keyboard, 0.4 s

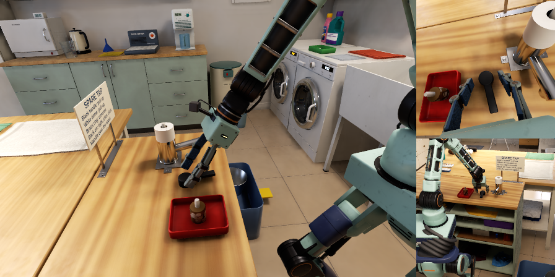R -69 386 488, -56 82 -12, -21 -1 98, 70. Base. Camera 1206, -2 50 86, 100 4 0

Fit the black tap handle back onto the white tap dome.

> a8 f12 s2
